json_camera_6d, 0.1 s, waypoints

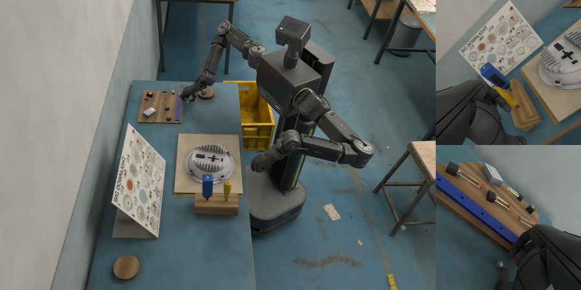R -175 -254 2149, -12 67 73, -99 -15 -2, 8, tips 15 25 90, 15 54 91, 6 36 62, -8 34 56, -18 33 50. L 175 100 1536, -5 68 74, 99 -5 11, 25, tips 13 -13 105, 13 -65 105, 5 -36 63, -8 -34 55, -18 -33 50. Base. Camera 1410, 5 -68 -74
{"right": {"position": [-0.175, -0.254, 2.149], "rotation": [-0.096, 0.728, -0.678, -0.988, -0.151, -0.023], "gripper": 0.008, "thumb": [0.015, 0.025, 0.090], "index": [0.015, 0.054, 0.091], "middle": [0.006, 0.036, 0.062], "ring": [-0.008, 0.034, 0.056], "little": [-0.018, 0.033, 0.050]}, "left": {"position": [0.175, 0.100, 1.536], "rotation": [-0.107, -0.736, 0.668, 0.993, -0.048, 0.106], "gripper": 0.025, "thumb": [0.013, -0.013, 0.105], "index": [0.013, -0.065, 0.105], "middle": [0.005, -0.036, 0.063], "ring": [-0.008, -0.034, 0.055], "little": [-0.018, -0.033, 0.050]}, "base": [0.000, 0.000, 0.000]}

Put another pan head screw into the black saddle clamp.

{"right": {"position": [-0.176, -0.251, 2.153], "rotation": [-0.083, 0.731, -0.678, -0.989, -0.141, -0.031], "gripper": 0.008, "thumb": [0.015, 0.025, 0.090], "index": [0.015, 0.054, 0.091], "middle": [0.006, 0.036, 0.062], "ring": [-0.008, 0.034, 0.056], "little": [-0.018, 0.033, 0.050]}, "left": {"position": [0.175, 0.100, 1.537], "rotation": [-0.115, -0.737, 0.667, 0.992, -0.053, 0.113], "gripper": 0.025, "thumb": [0.013, -0.013, 0.105], "index": [0.013, -0.065, 0.105], "middle": [0.006, -0.036, 0.062], "ring": [-0.009, -0.034, 0.055], "little": [-0.017, -0.033, 0.050]}, "base": [0.000, 0.000, 0.000]}
